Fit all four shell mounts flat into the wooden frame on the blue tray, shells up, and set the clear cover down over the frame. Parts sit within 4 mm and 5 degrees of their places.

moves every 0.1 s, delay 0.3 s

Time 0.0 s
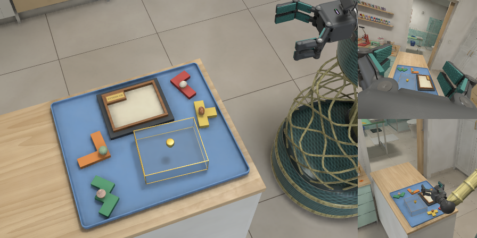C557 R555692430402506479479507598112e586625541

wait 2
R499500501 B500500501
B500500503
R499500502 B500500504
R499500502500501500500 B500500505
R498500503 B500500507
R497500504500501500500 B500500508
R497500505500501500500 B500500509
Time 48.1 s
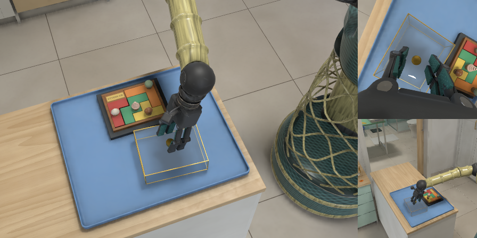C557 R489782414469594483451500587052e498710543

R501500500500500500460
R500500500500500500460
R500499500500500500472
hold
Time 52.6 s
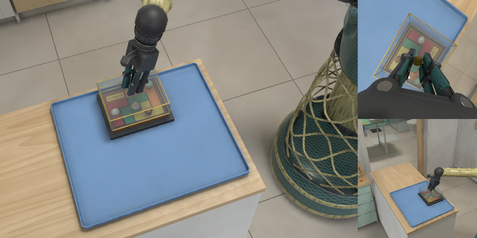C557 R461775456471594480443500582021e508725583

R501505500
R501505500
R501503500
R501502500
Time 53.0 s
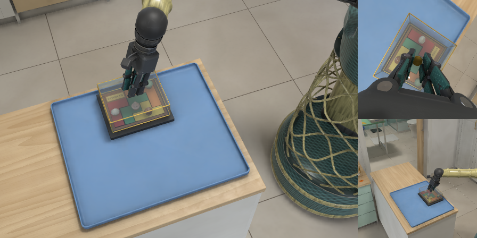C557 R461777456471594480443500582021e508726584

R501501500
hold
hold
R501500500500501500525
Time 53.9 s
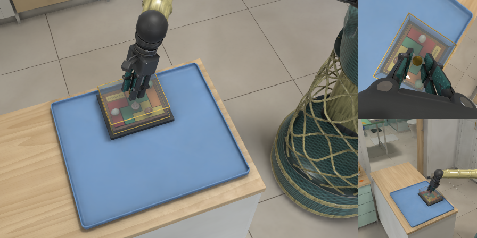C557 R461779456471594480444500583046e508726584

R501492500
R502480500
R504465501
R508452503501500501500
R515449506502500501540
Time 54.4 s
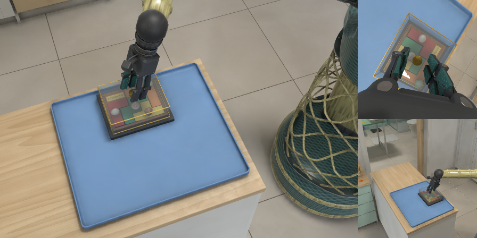C557 R461777456471594480444500583046e508726584

R525454511503500502540
R529467513503500502540
R526483512503501501540
R519494508503501501528
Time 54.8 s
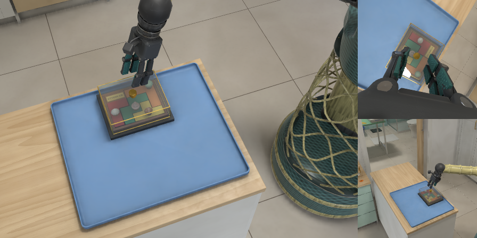C557 R466757458470594482444498583051e509723585

R513499505
R508500503
hold
hold
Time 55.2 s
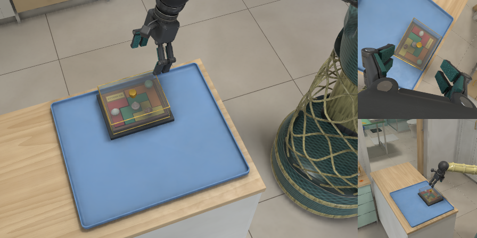C557 R476750463467593485445494583112e510723587

hold
R501499500501500500500
hold
hold
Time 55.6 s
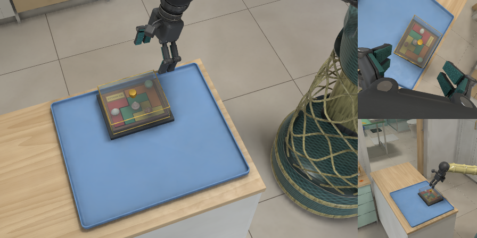C557 R477750463467593486445494583112e510724588

hold
hold
hold
hold
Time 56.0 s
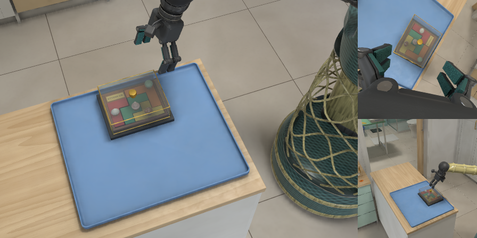C557 R477750463467594486445493583112e510723587

hold
hold
hold
hold
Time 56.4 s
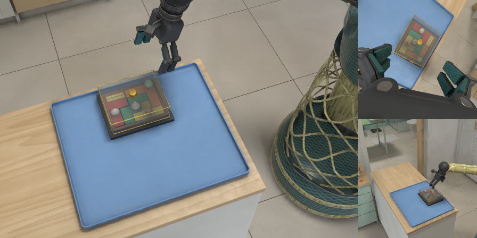C557 R477750463467594486445493583112e510723587

hold
hold
hold
hold
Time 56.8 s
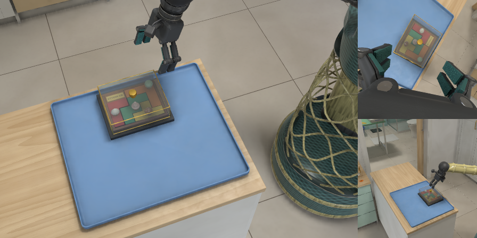C557 R477750463467594486445493583112e510723587

done
